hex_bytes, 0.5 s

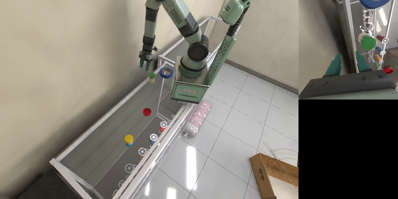R 14 763 914, -10 99 -13, 79 0 -61, 46. Camera 870, 5 78 62, 100 -7 0

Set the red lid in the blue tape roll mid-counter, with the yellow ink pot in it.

D74A0A76582D945A38829
